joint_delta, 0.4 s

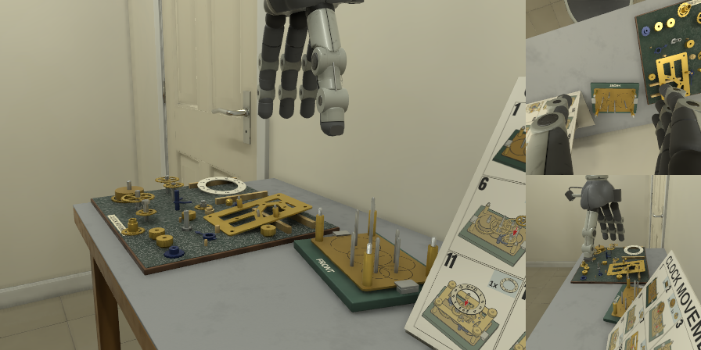R joints 0 23 1 110 -15 55 -88, 561 14 228, 0 0 -100, 25 97 0, 149, tips 0 -86 178, 30 86 179, 0 86 179, -30 86 179. Torso joints 878. Base. Camera 267 -438 267, 45 86 -22, 89 -46 1

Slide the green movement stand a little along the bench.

R474535466472521489651498t500499498i500500499m500500499r500500499 B500500500
